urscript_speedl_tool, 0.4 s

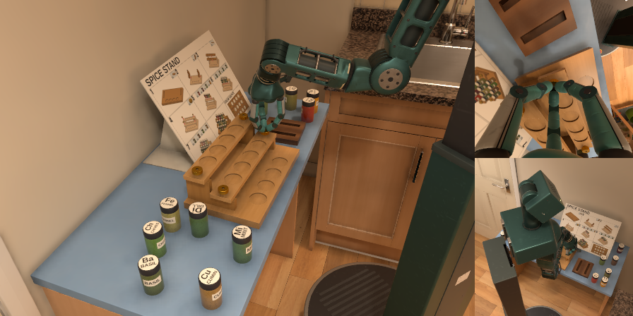R 63 587 996, -1 100 0, 24 0 -97, 7, tips 0 -12 153, 10 6 151, -10 6 152. Base. Camera 680, -2 57 82, 100 3 0

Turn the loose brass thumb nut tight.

speedl(in_tool([0.001, -0.001, -0.024, 0.01, -0.01, 0.99]), a=5)
rq_move(241)
set_thumb([0.000, -0.003, 0.000])
set_index([-0.003, 0.000, -0.001])
set_middle([0.000, 0.000, 0.000])
set_base([0.000, 0.000, 0.000])
